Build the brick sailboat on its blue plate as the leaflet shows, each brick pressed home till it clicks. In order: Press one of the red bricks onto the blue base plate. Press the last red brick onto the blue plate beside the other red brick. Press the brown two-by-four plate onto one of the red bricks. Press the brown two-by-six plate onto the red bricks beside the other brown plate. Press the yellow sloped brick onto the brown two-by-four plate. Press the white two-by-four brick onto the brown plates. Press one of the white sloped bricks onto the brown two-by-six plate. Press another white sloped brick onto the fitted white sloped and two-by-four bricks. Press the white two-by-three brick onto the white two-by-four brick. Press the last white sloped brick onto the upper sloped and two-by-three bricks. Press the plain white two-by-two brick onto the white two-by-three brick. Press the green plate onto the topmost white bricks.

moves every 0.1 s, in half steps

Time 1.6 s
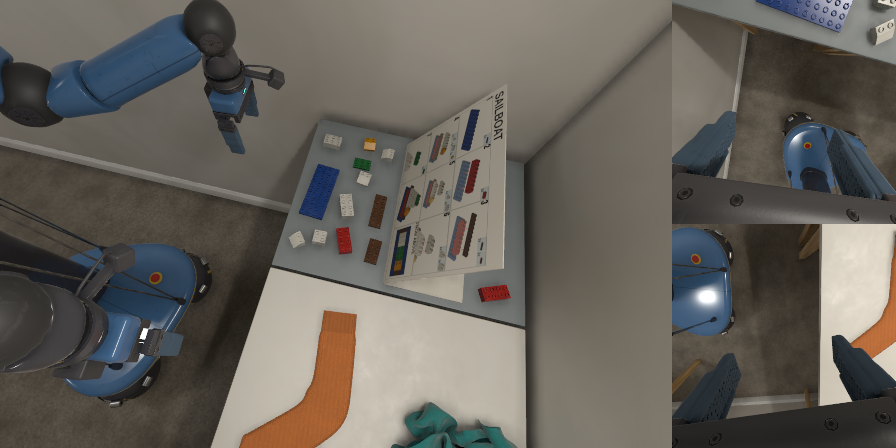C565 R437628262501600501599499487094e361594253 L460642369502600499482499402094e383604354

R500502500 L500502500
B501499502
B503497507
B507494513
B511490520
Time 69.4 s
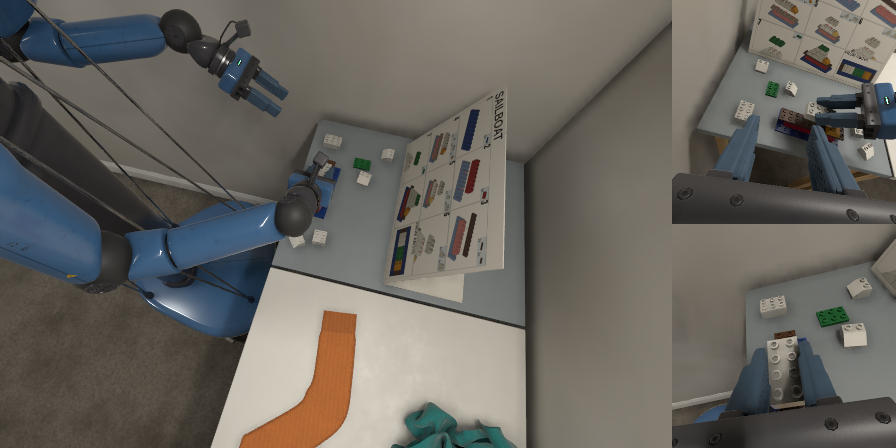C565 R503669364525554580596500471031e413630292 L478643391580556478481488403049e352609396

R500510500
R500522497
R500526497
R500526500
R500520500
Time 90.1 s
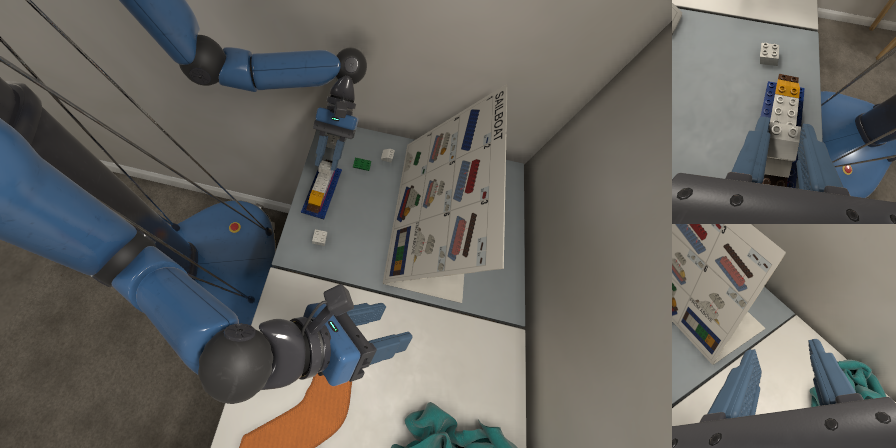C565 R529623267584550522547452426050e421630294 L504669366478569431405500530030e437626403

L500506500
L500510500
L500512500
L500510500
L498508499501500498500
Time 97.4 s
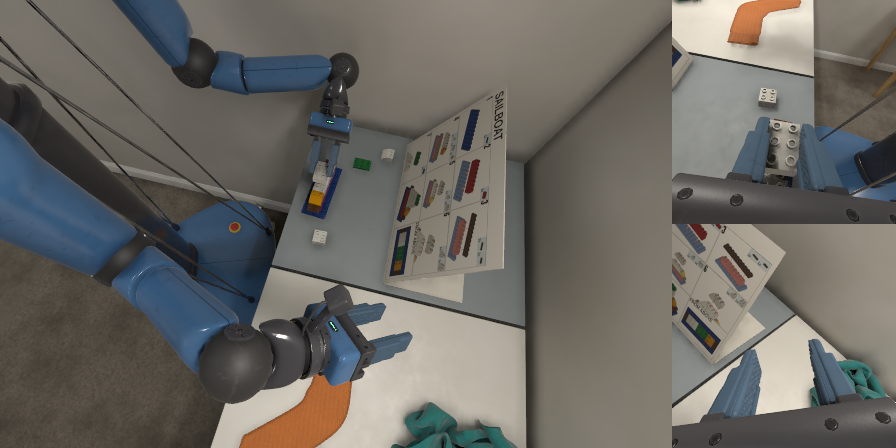C565 R529623267584550522547452426050e421630294 L501662355478555419403500526030e433627402

L497516497498510499500
hold
L500502500500500500500
hold
hold
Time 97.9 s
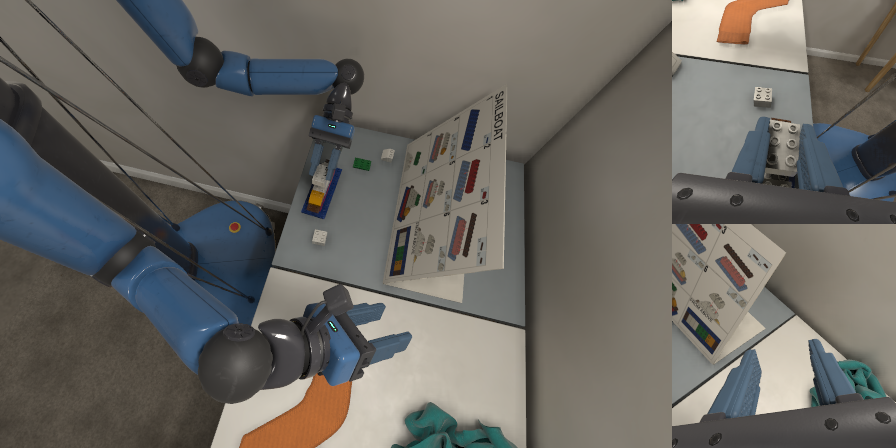C565 R529623267584550522547452426050e421630294 L500664355475554420405500530030e436626402

L500514500
L499524502
L499526502
L500524500
L502518501
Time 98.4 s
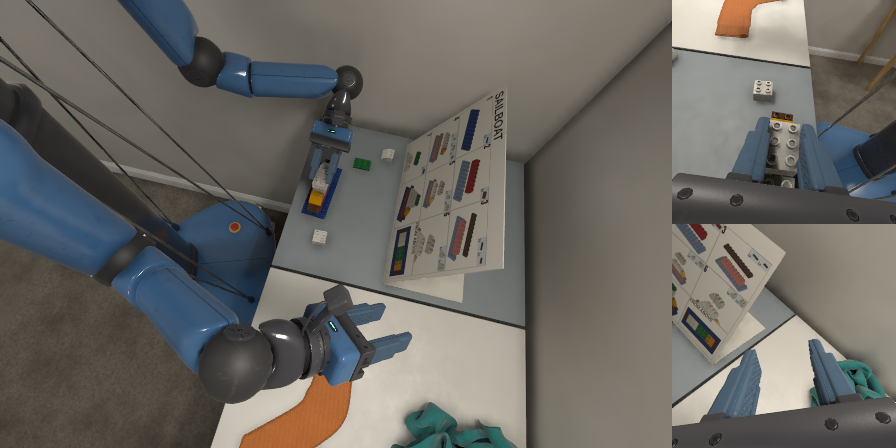C565 R529623267584550522547452426050e421630294 L500669355475554420405500530030e436626402

L502512504
L500508503
L500508500
L500508500
L497512500503500500500
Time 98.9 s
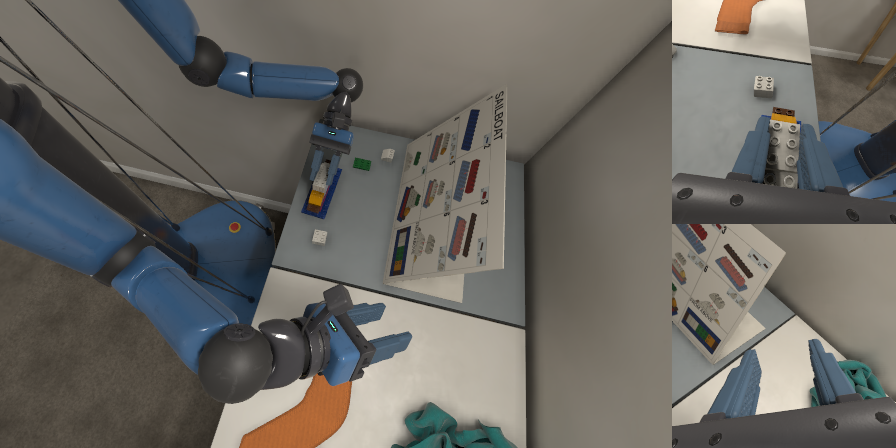C565 R529623267584550522547452426050e421630294 L501670356475554420405500530030e437626402

L497518500
L496524499
L496530499
L494534498506500499500
L494536498
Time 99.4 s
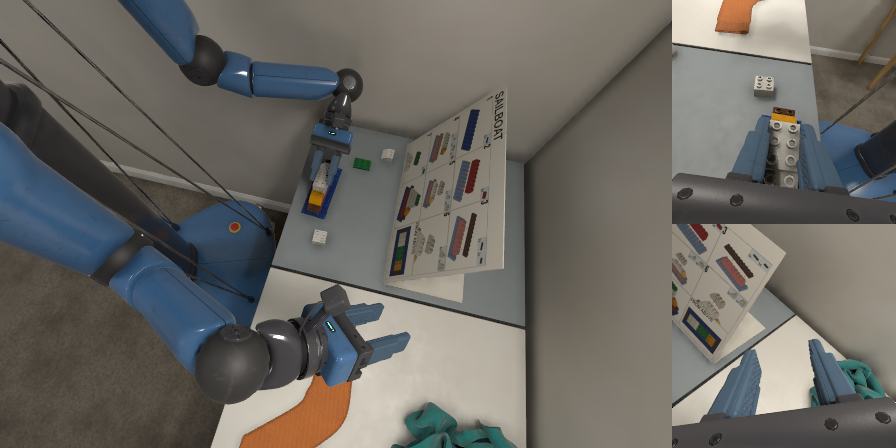C565 R529623266584549522547452426050e421630294 L501671356475555420405500530030e438625402

L494532498
hold
hold
L498514499502500501500
L500506500500500500510
L500502500
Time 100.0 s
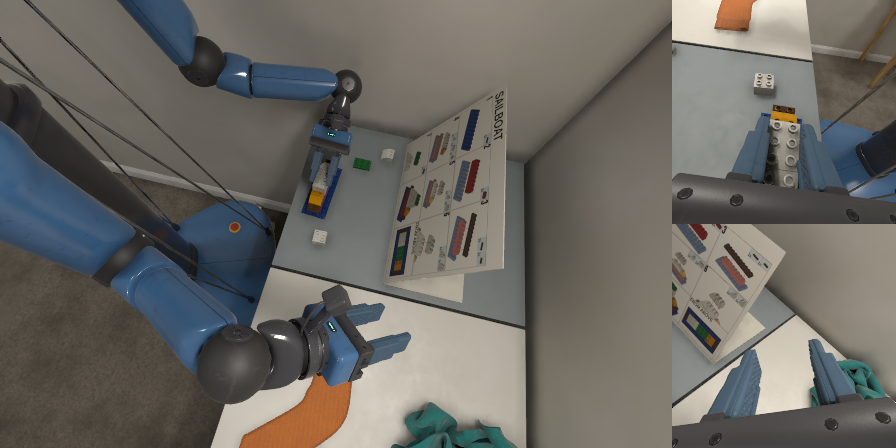C565 R529623266584549522547452426050e421630294 L501672356475555420405501530030e437626402

hold
hold
hold
hold
L500498500500500500509
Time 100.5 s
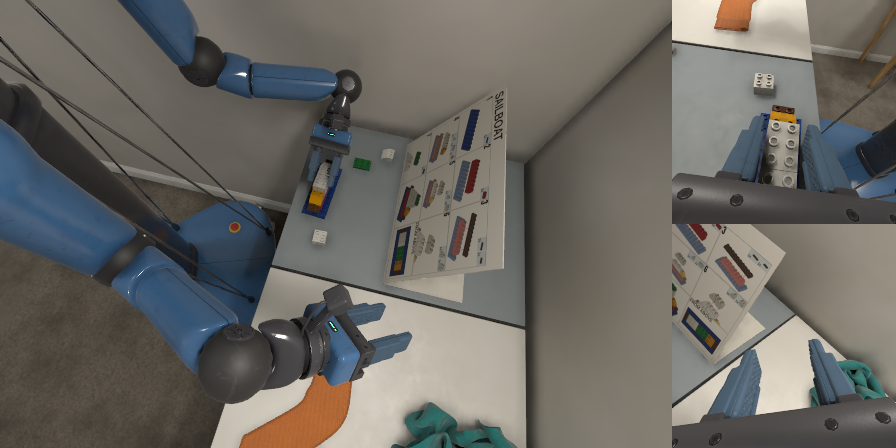C565 R529623267584550522547452426050e421630294 L500672356475555420405501530040e436626402

L503468500500498500500
L508442499502492501500
L530452501509474505500
L554478503514456508500
L568508508515446510500
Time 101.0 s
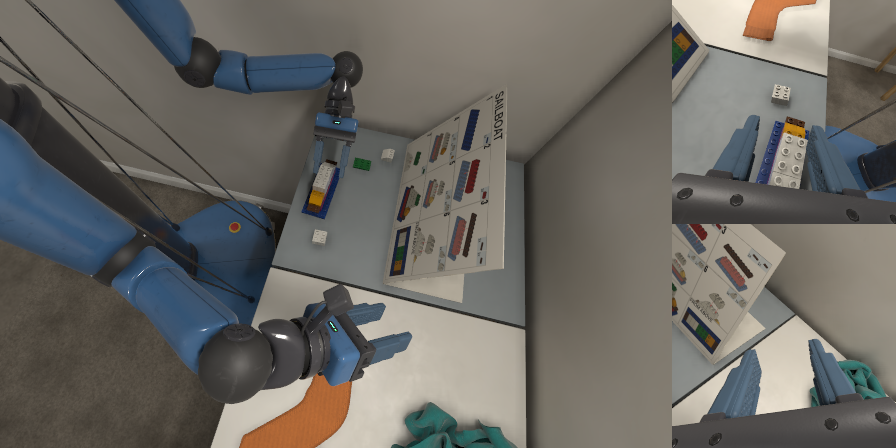C565 R529623267584550522547452426050e421630294 L507662356489559420401496512049e434626402

L570530515514442508500
L568540524513442506500
L567544531512440504500
L567542538509440502500
L567538544507440498500
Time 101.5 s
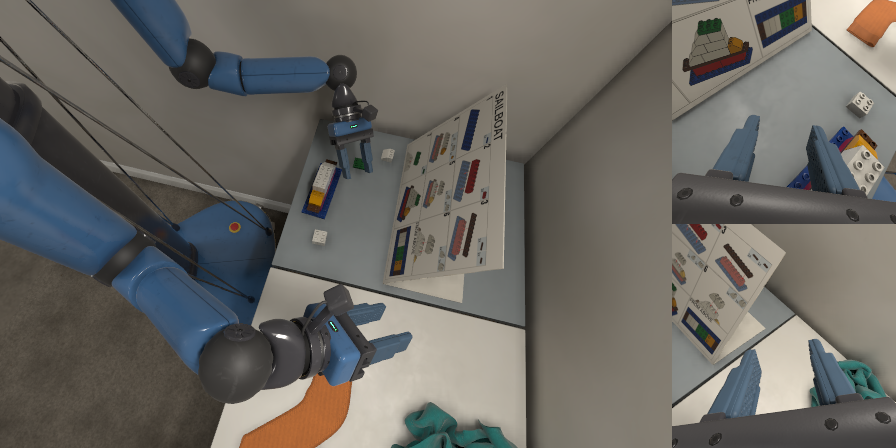C565 R529623267584550522547452426050e421630294 L526671363526568432410492457049e431627402

L567532551507440495500
L562528557503440493500
L558520562502440488500
L555512565498442486500
L548504565497446482500
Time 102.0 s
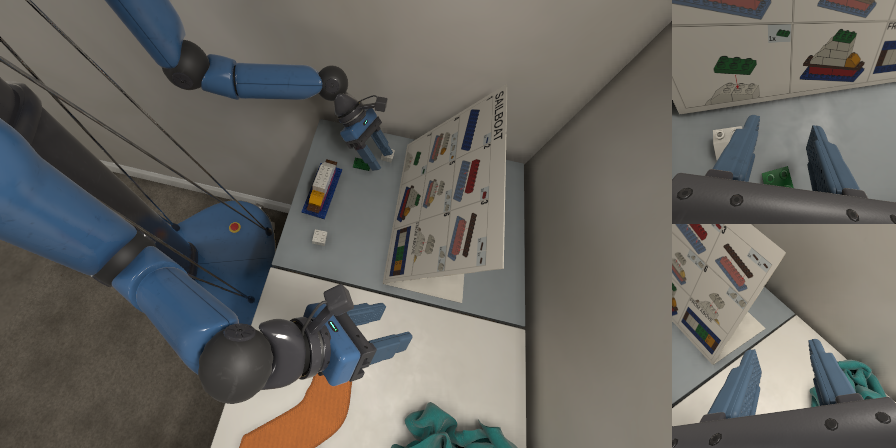C565 R529623267584550522547452426050e421630294 L544676378563565458446498416049e427628402

L539502560495452481500
L528508545495464483500
L516512531497478487500
L506512515501488493500
hold
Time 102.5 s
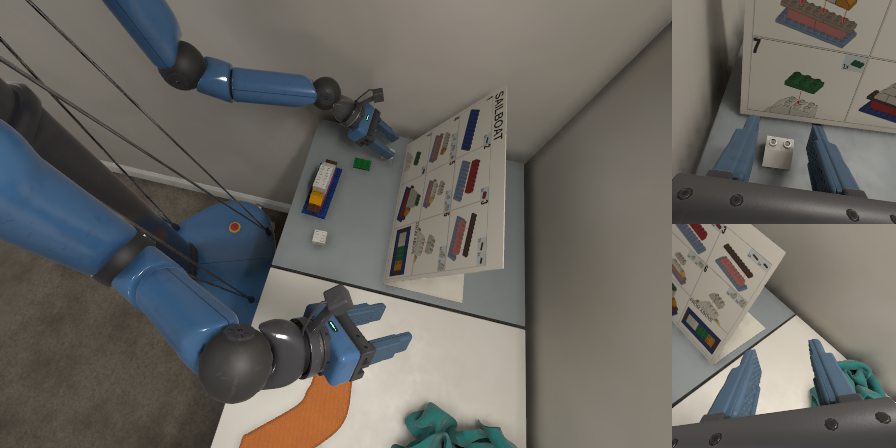C565 R529623267584550522547452426050e421630294 L550677389580555476472500404049e425629402

hold
hold
L500520500
L500536500
L500534500
